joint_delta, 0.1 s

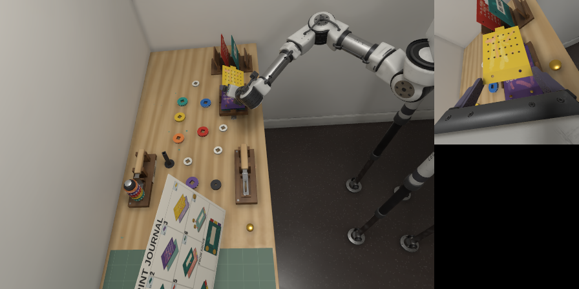R joints 43 95 -105 101 44 -99 -28, 844 -98 104, 44 -68 -59, -87 -16 -46, 104. Torso joints 625. Base. Camera 640 749 1008, 20 -52 -83, -97 -20 -12

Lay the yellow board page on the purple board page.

R449492498419571476400490 B500500500
